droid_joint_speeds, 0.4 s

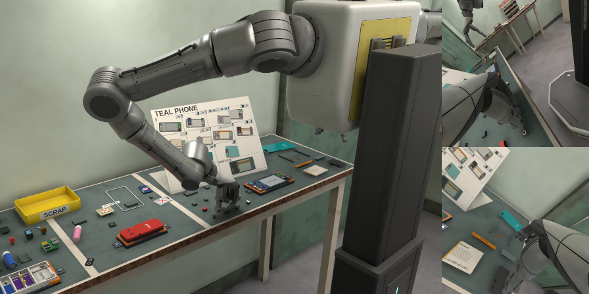R joints -7 95 -57 123 -20 -30 111, 370 -467 131, 0 0 -100, 100 -3 0, 104, tips 9 -10 133, 25 112 135, 7 113 135, -11 113 131. L joints 58 48 -123 111 -4 -10 47, 346 103 13, 0 0 -100, 9 100 0, 0, tips 18 -41 122, 19 -59 123, 7 -47 78, -11 -44 69. Torso joints 899. Base. Camera -518 901 697, 69 -62 -37, -66 -75 2

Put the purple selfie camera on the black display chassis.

[0.00, 0.00, 0.00, 0.00, 0.00, 0.00, 0.00, 0.00, 0.000, 0.000, 0.000, 0.000, 0.000, 0.000, 0.000, 0.000, 0.000, 0.000, 0.000, 0.000, 0.10, 0.03, -0.04, 0.11, 0.04, -0.01, 0.03, 1.00, 0.000, 0.000, 0.000, 0.000, 0.000, 0.000, 0.000, 0.000, 0.000, 0.000, 0.000, 0.000, 0.000, 0.000, 0.000, 0.000]
